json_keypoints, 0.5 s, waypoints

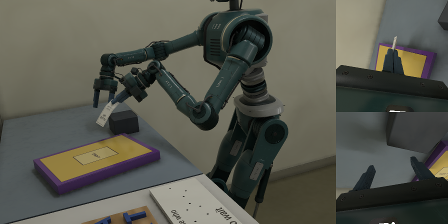R 617 -129 939, 27 27 -93, -69 72 1, 85. L 549 76 1003, 85 0 -52, -51 -24 -83, 0. Base. Camera 483 1564 1385, -9 -95 -29, -99 12 -9
{"right": {"points": [584.8, -161.0, 1050.5, 652.9, -166.8, 938.7, 580.4, -90.5, 940.1]}, "left": {"points": [446.9, 76.5, 1065.9, 544.1, 74.1, 994.8, 554.3, 78.9, 1011.4]}, "base": [0.0, 0.0, 0.000]}

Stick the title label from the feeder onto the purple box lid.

{"right": {"points": [584.8, -160.9, 1050.5, 652.9, -166.7, 938.7, 580.4, -90.5, 940.1]}, "left": {"points": [530.9, 243.8, 1035.6, 627.5, 246.0, 963.7, 637.5, 251.4, 980.1]}}
